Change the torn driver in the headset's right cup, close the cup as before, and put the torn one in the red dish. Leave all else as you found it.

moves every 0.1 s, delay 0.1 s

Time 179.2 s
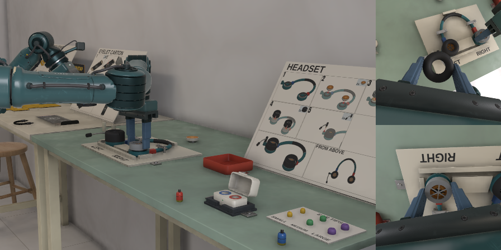C510 R463575602499600500414499552051e466526527 L424548641561579501501500400058e336558643

R501500500500468499500
R501500500500488499500
hold
hold
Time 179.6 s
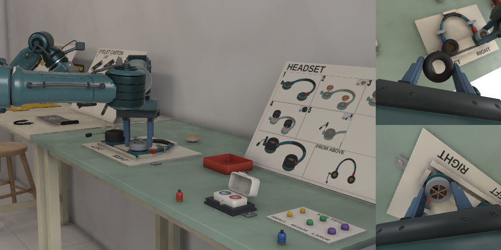C510 R463575602499600500401499515051e466526527 L424548641561579501501500400058e336558643

R500500500500501499510
R500500500500501499509
R500500500
hold
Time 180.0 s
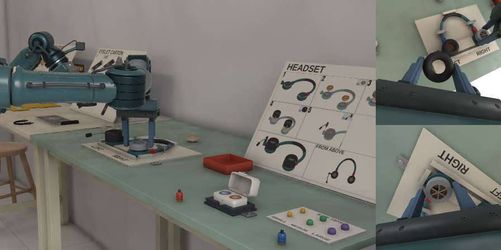C510 R463575602500600500401500515060e466526527 L424548641561579501501500400058e336558643

R500500500500503500500
R500500500500521500500
R500500500500541500500
R500500500500550500500
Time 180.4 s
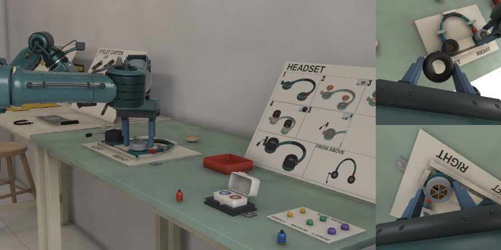C510 R464575602500600500407500537060e466526527 L424548641561579501501500400058e336558643

R500500500500552500500
R500500500501552500500
R500500500501552500500
R500500500501552500500
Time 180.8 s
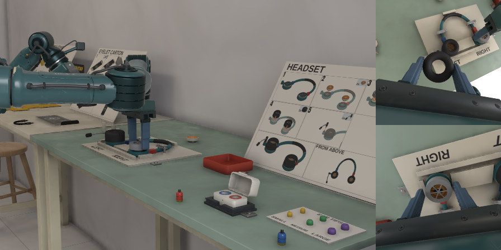C510 R464575602500600500460500592060e465527527 L424548641561579501501500400058e336558643

R500500501500552500500
R500500500500552500500
R500500500501552500500e500499499
R500500500501551500500
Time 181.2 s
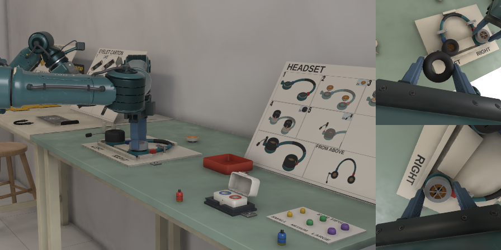C510 R464575602500600500536500593060e465527527 L424548641561579501501500400058e336557643

R500500500501551500500
R500501500500552500500
R500500500500552500500
R499500500501552500500
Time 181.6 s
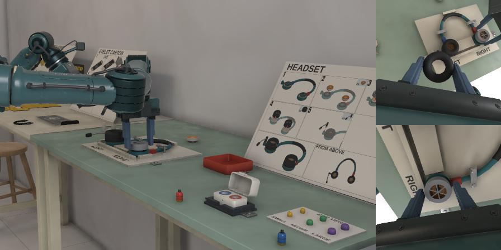C510 R464575602500600500591500541060e465528528 L424548641561579501501500400058e336557643

R500500500501552500500
R500500500500552500500
R500500500500552500500
R500500500500552500500
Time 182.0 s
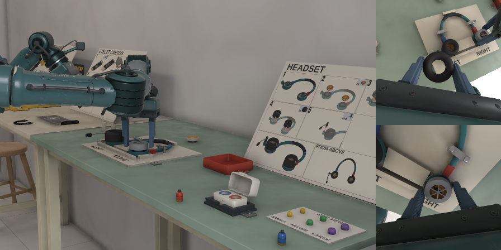C510 R463575602500600500593500464060e465529528 L424548641561579501501500400058e336557643

R500500499500548500500
R500500500500530500500
hold
hold
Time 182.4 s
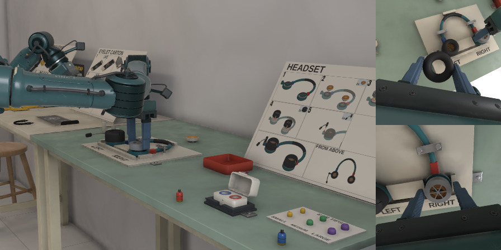C510 R464575602500600500560500420060e465530528 L424548641561579501501500400058e336557643

hold
R500500500500500500486
hold
hold
hold
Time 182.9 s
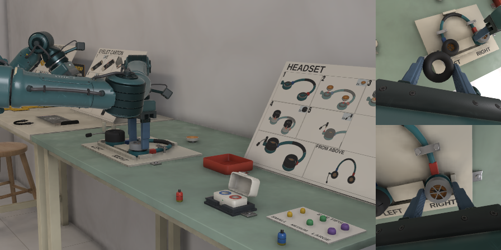C510 R463575602500600500560500420052e465530528 L424548641561579501501500400058e336557643

hold
hold
R500500500500489500500
R500499500500469500500
R500499500500455500500
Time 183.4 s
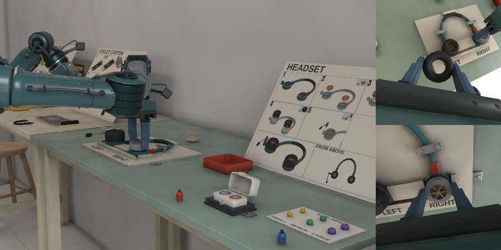C510 R463575602500600500570500428051e465530528 L424548641561579501501500400058e336557643

R500499500500450500500
R500498499500450500500
R500498499500450500500
R500498499499450500500
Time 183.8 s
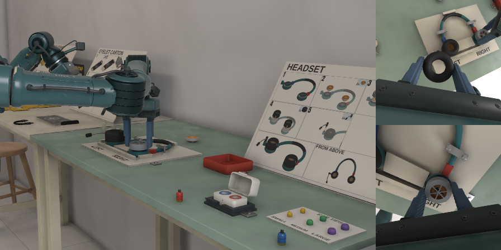C510 R463575602500600500600500494051e465529527 L424548641561579501501500400058e336557643

R500497500499450500500
R500496500500462500500
R500495500500482500500
R500493500500495500500
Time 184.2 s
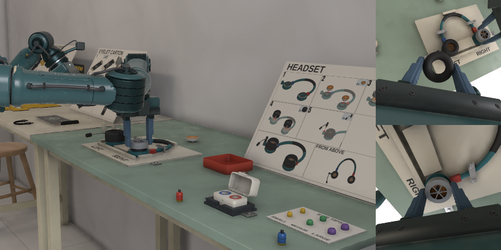C510 R463574602500600500585500553051e465527527 L424548641561579501501500400058e336557643

R499493500
R499495500
R500497500
hold
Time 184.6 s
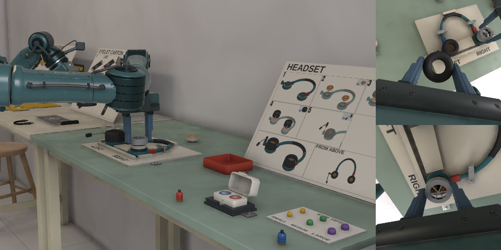C510 R463571602500600500584500555051e465526528 L424548641561579501501500400058e336557643

hold
hold
R504494497500502500500
R509489493500505500500
R514492489500510500500
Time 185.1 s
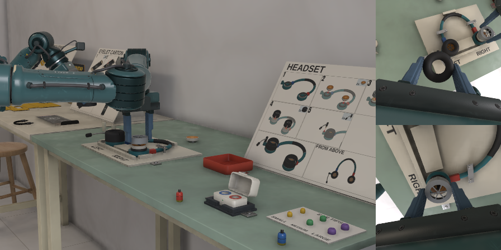C510 R465569601500600500585500553051e466525526 L424548641561579501501500400058e336557643

R517499487500516500500
R519502486500519500500
R519503486500518500500
R519503486500518500500
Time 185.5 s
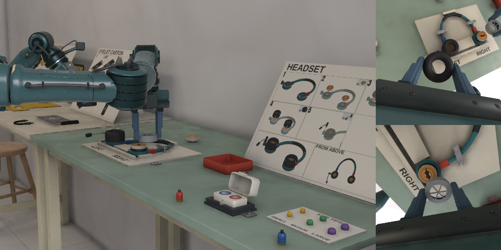C510 R472568596500600500595500531051e467525521 L424548641561579501501500400058e336557643

R519502486500519500500
R519502486500519500500
R518503486500518499500
R518503486500518499500
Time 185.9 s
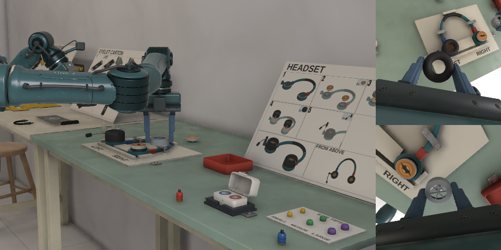C510 R480570590500600500600500503051e468526516 L424548641561579501501500400058e336557643

R519503485500518500500
R518506486500518500500
R517510487500517500500
R513515490500513500500
